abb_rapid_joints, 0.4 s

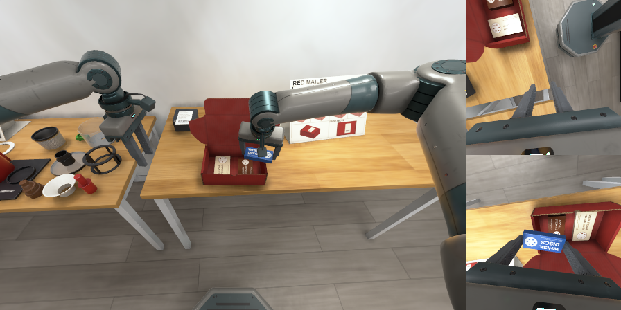R joints 98 27 -103 116 71 -84 -75, 599 -97 136, 34 -9 -94, 24 97 0, 104. L joints 93 54 -83 119 96 -97 -27, 518 277 205, 0 0 -100, -100 5 0, 40. Torso joints 687. Base. Head 0 46. Camera 137 1 612, 69 0 -72, 0 -100 0
T_ROB_R: MoveAbsJ [97.6,26.8,-103.1,116.2,71.4,-83.6,-74.6], vmax, fine, tool0;
T_ROB_R: g_MoveTo 104.4;
T_ROB_L: MoveAbsJ [92.8,54.1,-82.9,119.4,96.0,-97.2,-27.1], vmax, fine, tool0;
T_ROB_L: g_MoveTo 40.0;
Set_torso [686.6];
Set_base [0.0,0.0,0.0];
Set_head [0.0,46.1];

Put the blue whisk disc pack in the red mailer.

T_ROB_R: MoveAbsJ [94.8,17.1,-102.3,106.5,69.5,-78.5,-86.6], vmax, fine, tool0;
T_ROB_R: g_MoveTo 99.7;
T_ROB_L: MoveAbsJ [92.8,54.1,-82.9,119.5,96.0,-97.2,-27.0], vmax, fine, tool0;
Set_base [-0.1,0.0,0.0];
Set_head [-0.1,46.0];
